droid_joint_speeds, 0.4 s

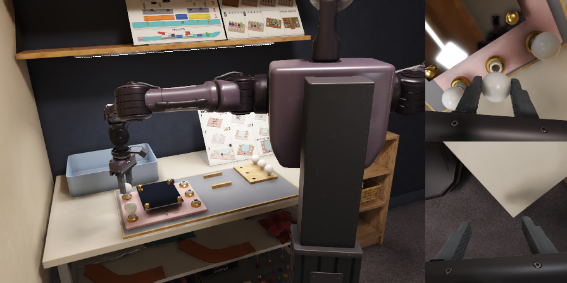R joints 102 46 -117 104 -70 4 65, 462 -218 921, 0 0 -100, 99 -14 0, 69. L joints 85 116 -104 86 -71 3 142, 177 663 892, 0 0 -100, -99 14 0, 38. Torso joints 761. Base. Camera -868 169 1459, 93 14 -34, 14 -99 -4

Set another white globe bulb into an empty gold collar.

[0.00, 0.00, 0.00, 0.00, 0.00, 0.00, 0.00, 0.37, 0.00, -0.05, -0.17, -0.04, 0.17, 0.02, 0.02, 0.67, 0.000, 0.000, 0.000, 0.000]
